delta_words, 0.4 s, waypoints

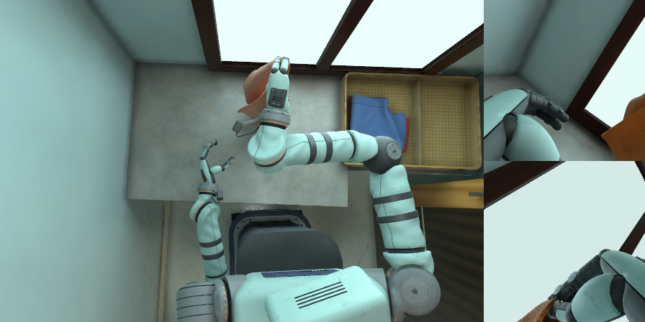R 87 744 304, 17 50 85, 10 -87 49, 0, tips 13 32 105, 18 41 105, 4 38 105. L -56 1110 158, 67 26 70, 72 0 -69, 60, tips 12 -3 104, 17 -76 105, 4 -76 106. Base. Camera 1989, 0 99 11, 100 0 0

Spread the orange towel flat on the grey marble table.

R right 0t504535480i497477486m501489493 L left 10 up 3 away 40 tipnear 1 cw 9 tipleft 1 close 17t500491500i500508500m500508500 B500500500
